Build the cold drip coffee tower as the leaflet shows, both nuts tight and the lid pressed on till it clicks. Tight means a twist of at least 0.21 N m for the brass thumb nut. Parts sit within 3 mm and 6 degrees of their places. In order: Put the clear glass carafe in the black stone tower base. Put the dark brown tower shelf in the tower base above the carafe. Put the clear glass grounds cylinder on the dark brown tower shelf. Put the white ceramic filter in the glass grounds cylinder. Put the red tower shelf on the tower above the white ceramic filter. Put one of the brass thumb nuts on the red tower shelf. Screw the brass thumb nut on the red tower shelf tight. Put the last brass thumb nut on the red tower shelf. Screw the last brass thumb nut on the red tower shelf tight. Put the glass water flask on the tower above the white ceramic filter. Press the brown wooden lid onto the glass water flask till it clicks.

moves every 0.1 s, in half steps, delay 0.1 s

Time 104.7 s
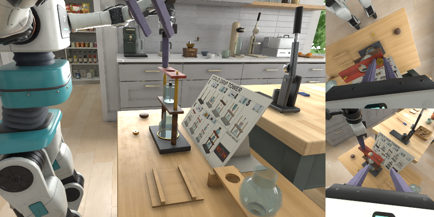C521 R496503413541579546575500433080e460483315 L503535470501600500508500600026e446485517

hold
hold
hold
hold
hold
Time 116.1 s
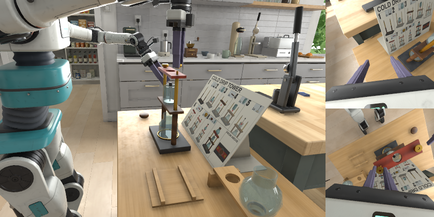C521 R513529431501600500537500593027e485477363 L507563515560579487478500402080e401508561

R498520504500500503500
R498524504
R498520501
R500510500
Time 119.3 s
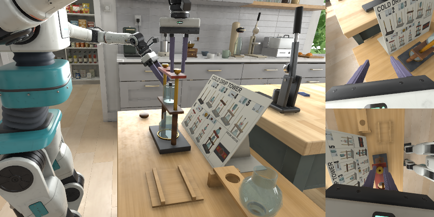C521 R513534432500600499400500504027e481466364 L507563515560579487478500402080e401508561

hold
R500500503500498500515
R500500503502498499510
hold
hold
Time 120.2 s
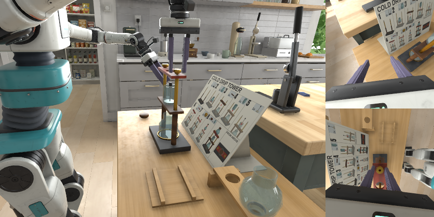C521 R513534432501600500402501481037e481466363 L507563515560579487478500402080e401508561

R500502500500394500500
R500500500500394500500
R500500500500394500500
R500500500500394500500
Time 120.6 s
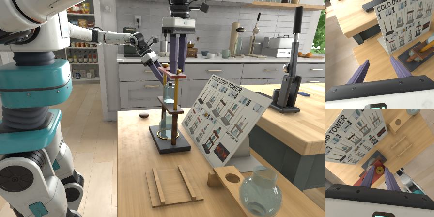C521 R513534432500600500445501416037e482470363 L507563515560579487478500402080e401508561

R500500500499394498500
R501500502500394500500
R500500500500394500500
R500500500500394500500
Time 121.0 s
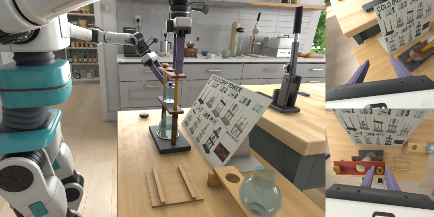C521 R513534432500600500522500403037e483473363 L507563515560579487478500402080e401508561

R498500501500394500500e500504497
R500502500500394500500
R500500500500394500500
R500500500500396500500
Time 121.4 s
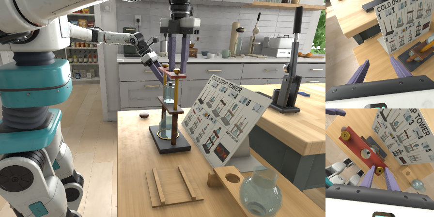C521 R513534432500600500586500449037e484475363 L507563515560579487478500402080e401508561

R500500500500396500500
R500500500500394500500
R500500500500394500500
R500500500500394500500
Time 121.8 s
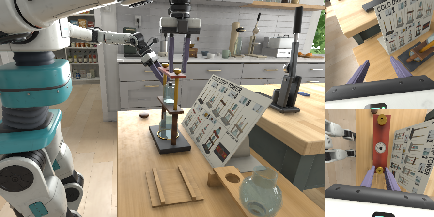C521 R513534432500600500597500525037e485477363 L507563515560579487478500402080e401508561

R499502498500394500500
R500500500500394500500e500502500
R500500500500394500500
R500500500500394500500
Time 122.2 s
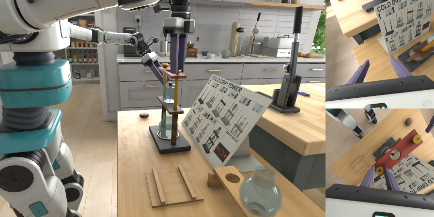C521 R513534432500600500549500587037e485479363 L507563515560579487478500402080e401508561

R500500500500394500500
R500500500500394500500
R500500500499394498500
R500502500499394498500
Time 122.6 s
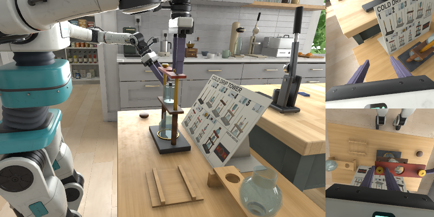C521 R513534432500600500471500596037e486481363 L507563515560579487478500402080e401508561

R500500500500402500500
R500500500498440501500
R500500500500478500500
hold
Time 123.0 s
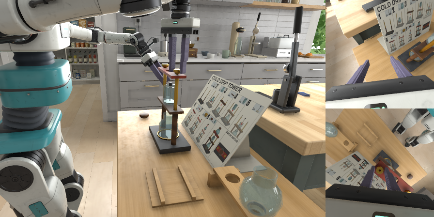C521 R513534432500600499424500565037e486482364 L507563515560579487478500402080e401508561

R502500499500502500480
hold
R500500500
hold
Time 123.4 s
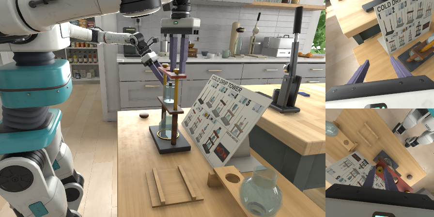C521 R513534432500600500424500565027e486482364 L507563515560579487478500402080e401508561

R500500500500506500500
R500500500500544500500e497490497
R500500500500586500500
R500500500500604500500
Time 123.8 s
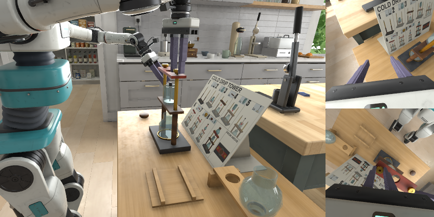C521 R513534432500600500441500581027e486482363 L507563515560579487478500402080e401508561

R500500500500606500500
R498500501500606500500
R498500501500606500500
R498500501500606500500
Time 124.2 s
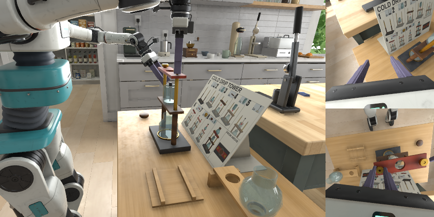C521 R513534432500600500517500599027e485480363 L507563515560579487478500402080e401508561

R498500501500606500500
R498500501500608500500e497486500
R498500501500608500500
R500500503500606500500
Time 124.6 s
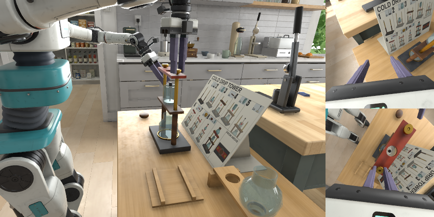C521 R513534432500600500583500556027e485479363 L507563515560579487478500402080e401508561

R500498503501606502500
R500498503500606500500
R500498503500606500500
R500498503501608502500
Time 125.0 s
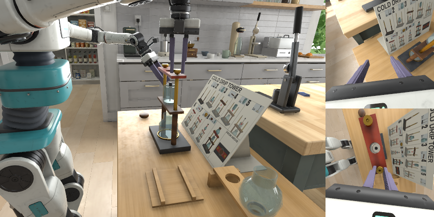C521 R513534432500600500598500479027e485477363 L507563515560579487478500402080e401508561

R500498503500608500500e496484501
R500498503500606500500
R501498502502606499500
R501498502502606499500
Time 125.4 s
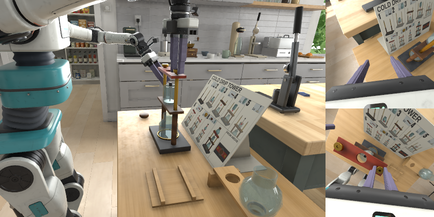C521 R512534432500600500552500415027e484474363 L507563515560579487478500402080e401508561

R501498502500608500500
R501498502500608500500
R501498502502606499500e494482500
R501498502500606500500
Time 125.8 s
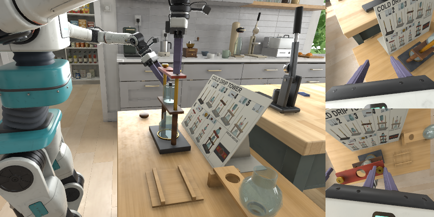C521 R512534432500600500474500403027e483472363 L507563515560579487478500402080e401508561

R501498502500608500500
R501498502502608499500
R501498502500606500500
R501498502500606500500
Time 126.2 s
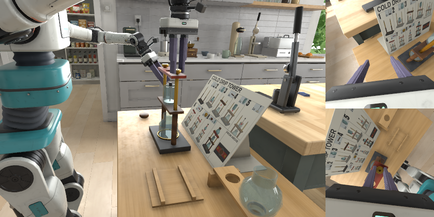C521 R513534432500600500412500452027e482469363 L507563515560579487478500402080e401508561

R500498500500600500500
R500498500500562500500e494484502
hold
hold
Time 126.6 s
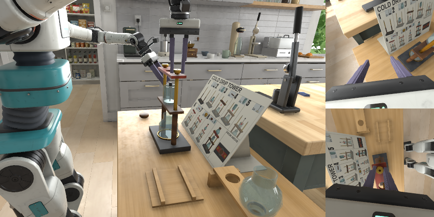C521 R513534432500600500400500507027e481466364 L507563515560579487478500402080e401508561

R500498500500500500500
R500498500500500500514
R500498500500500500510
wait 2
R500500500500494500500
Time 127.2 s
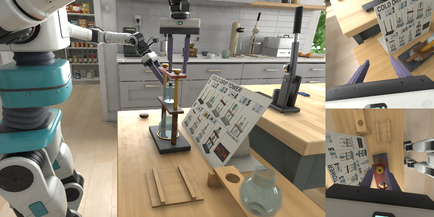C521 R513534432500600500400500508041e481466364 L507563515560579487478500402080e401508561

R500500500500456500500
R500500500500414500500
R500502500499396498500
R500502500499394498500
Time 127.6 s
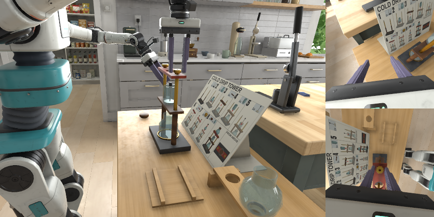C521 R513534432500600500403500475037e482467363 L507563515560579487478500402080e401508561

R500500500500394500500
R500500500500394500500
R500500500500394500500
R500500500500394500500
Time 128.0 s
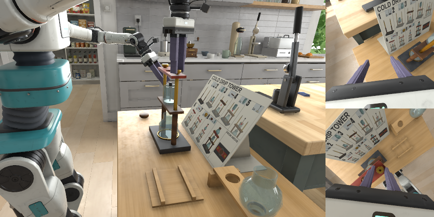C521 R513534432501600500451500413037e483471363 L507563515560579487478500402080e401508561

R500500500500394500500
R500502500500394500500e502506499
R500500500500394500500
R500500500500394500500
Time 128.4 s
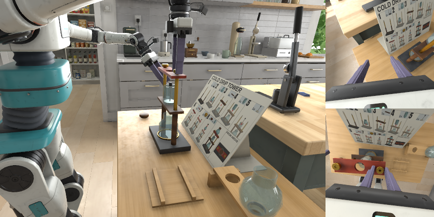C521 R513534432500600500529500404037e484473363 L507563515560579487478500402080e401508561

R500500500500394500500
R502500499500394500500
R500500500500394500500
R500502500500394500500
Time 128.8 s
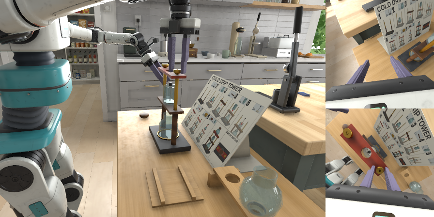C521 R513534432500600500589500454037e484476363 L507563515560579487478500402080e401508561

R500500500500394500500
R500500500500394500500
R500500500500392500500e500502500
R500500500500392500500
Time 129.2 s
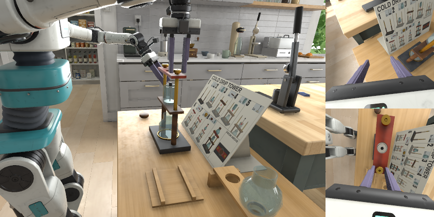C521 R513534432500600500595500532037e485478363 L507563515560579487478500402080e401508561

R500500500500394500500
R500502500500394500500
R500500500500394500500
R500500500500394500500
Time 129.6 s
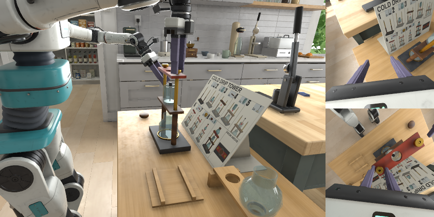C521 R513534432500600500542500591037e485480363 L507563515560579487478500402080e401508561

R500500500499394498500
R500500500499394498500
R498500501500394500500
R500500500500402500500
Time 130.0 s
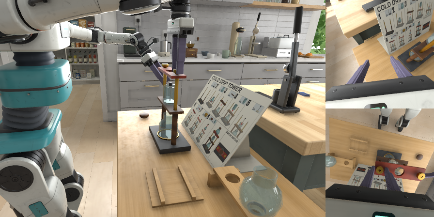C521 R513534432500600500463500593037e486482363 L507563515560579487478500402080e401508561

R502502499500438500500e500496500
R500500500500478500500
hold
R500500500499500498480
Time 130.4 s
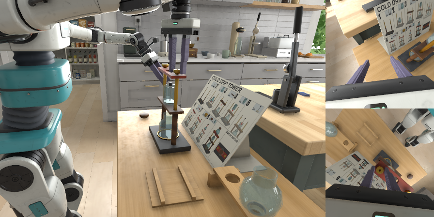C521 R513534432500600500425500566037e486482363 L507563515560579487478500402080e401508561

hold
hold
hold
hold
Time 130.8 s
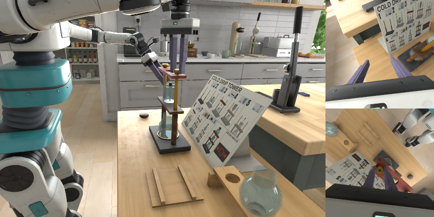C521 R513534432501600499424501566027e486481363 L507563515560579487478500402080e401508561

hold
R500500500500508500500
R500500500501546502500
R500500500501586502500
R500500500500602500500
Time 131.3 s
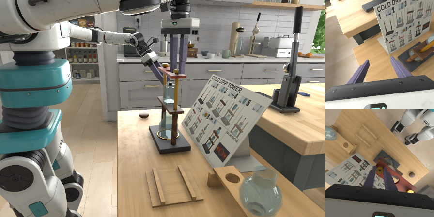C521 R513534432500600499435501576027e486481363 L507563515560579487478500402080e401508561

R498500501500606500500
R498500501501606502500
R498500501501606502500
R498500501500606500500
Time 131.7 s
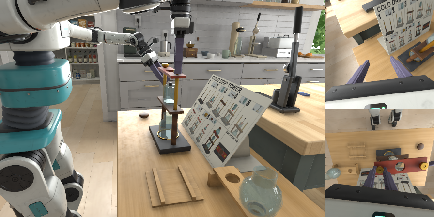C521 R513534432500600499508501600027e486481363 L507563515560579487478500402080e401508561

R498500501500608500500e496490495
R498500501500608500500
R498500501500606500500
R500500503502606499500
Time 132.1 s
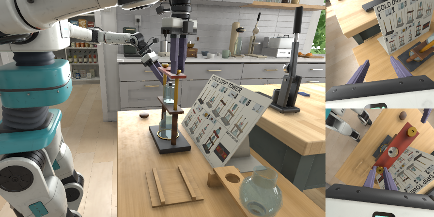C521 R513534432499600500578501563027e485479363 L507563515560579487478500402080e401508561

R500500503502606499500
R500500503500606500500e496486498
R500500503500608500500
R500500503502608499500
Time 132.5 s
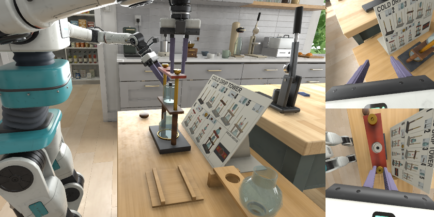C521 R513534432499600500599501487027e485477363 L507563515560579487478500402080e401508561

R500500503502606499500
R500498503502606499500
R503498503500606500500
R503498503500606500500e496484501
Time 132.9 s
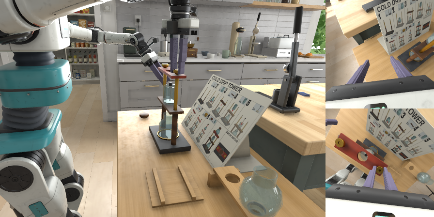C521 R512534432500600500559500419027e484475362 L507563515560579487478500402080e401508561

R501498502502608499500
R501498502502608499500
R501498502500606500500
R501498502500606500500
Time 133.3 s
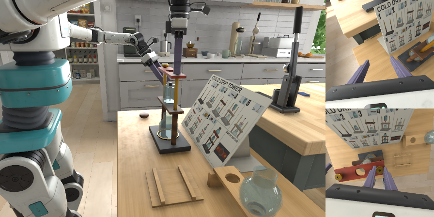C521 R512535432500600500483500402027e483472362 L507563515560579487478500402080e401508561

R501498502500608500500
R501498502500608500500e493480504
R501498502500606500500
R501498502500606500500
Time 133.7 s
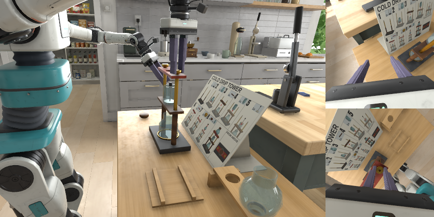C521 R513535432500600500412500453027e482468363 L507563515560579487478500402080e401508561

R500498500500600500500
R500498500500562500500
R500498500500522500500
hold
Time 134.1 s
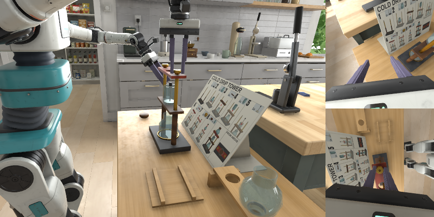C521 R513535432500600500400500508027e481467363 L507563515560579487478500402080e401508561

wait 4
R500496500
hold
hold
R500496500500500500514
R500496500500500500510
hold
hold
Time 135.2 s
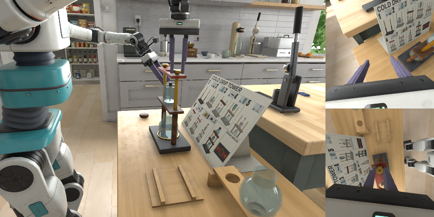C521 R513535432500600500400500510027e481467363 L507563515560579487478500402080e401508561

hold
hold
R500502500500476500500
R500502500500432500500
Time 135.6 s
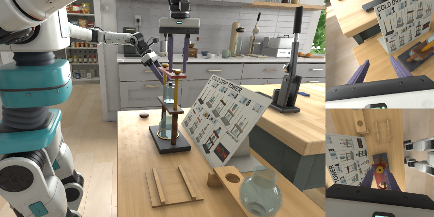C521 R513534432500600500400500507037e481466363 L507563515560579487478500402080e401508561

R500502500500402500500
R500500500500394500500
R499500498499394498500
R500500500499394498500
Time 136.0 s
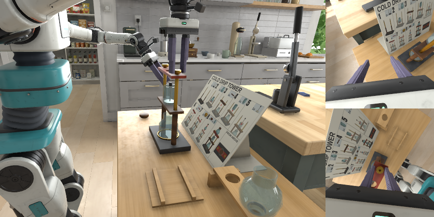C521 R513534432500600500420500440037e482469363 L507563515560579487478500402080e401508561

R500500500500392500500
R500500500500392500500e502508496
R500500500500394500500
R500500500500394500500
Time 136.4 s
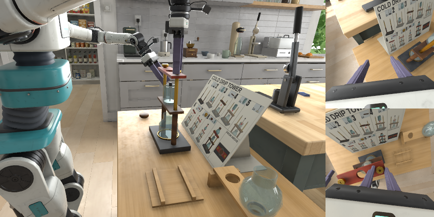C521 R513534432501600500489500401037e483472362 L507563515560579487478500402080e401508561

R500502500500394500500
R500500500500394500500
R500500500500392500500
R500500500500392500500
